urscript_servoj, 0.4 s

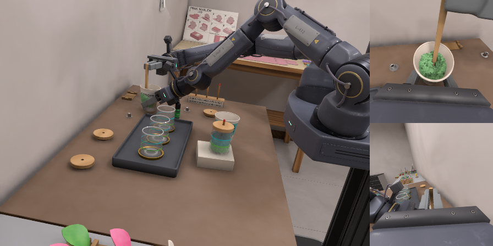R joints 35 85 58 55 18 52 -109, 689 -74 158, 32 95 1, 95 -32 -6, 9. L joints -45 84 -41 80 -4 -19 33, 673 -54 29, 78 -21 -59, -26 -97 0, 52. Torso joints 556. Base. Camera 420 1112 462, 9 -92 -39, -98 -14 12
servoj([0.6113, 1.4906, 1.0133, 0.9674, 0.3058, 0.9134, -1.8997]) # right
rq_move(235) # right
servoj([-0.7821, 1.4592, -0.7072, 1.3953, -0.0676, -0.3261, 0.5682]) # left
rq_move(135) # left
set_torso([0.556])
set_base([0.000, 0.000, 0.0000])

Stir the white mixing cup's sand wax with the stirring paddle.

servoj([0.6036, 1.4486, 1.0056, 1.1139, 0.2782, 0.7551, -1.9385]) # right
rq_move(255) # right
servoj([-0.7840, 1.4590, -0.7071, 1.3961, -0.0674, -0.3262, 0.5682]) # left
rq_move(141) # left
